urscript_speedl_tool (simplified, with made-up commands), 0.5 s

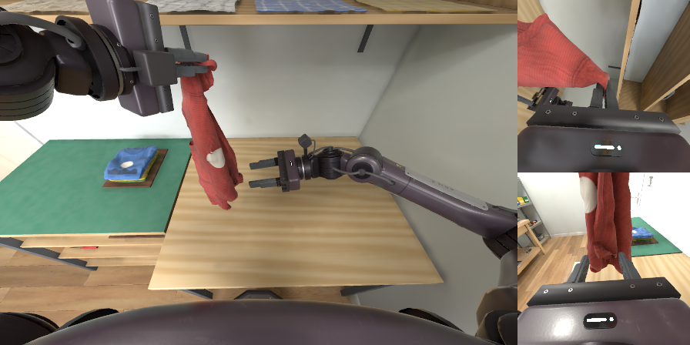R -14 378 308, -98 21 -1, -1 0 100, 55. L -97 99 313, 50 26 83, 13 -97 22, 4. Base. Head 0 50. Camera 1488, 0 77 64, 100 0 0

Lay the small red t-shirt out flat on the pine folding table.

right: speedl(in_tool([0.009, 0.004, 0.073, 0.00, 0.00, 0.00]), a=5)
right: rq_move(127)
left: speedl(in_tool([0.001, 0.000, 0.000, 0.00, 0.00, 0.00]), a=5)
left: rq_move(252)
set_base([0.000, 0.000, 0.000])
set_head([0.00, 0.00])
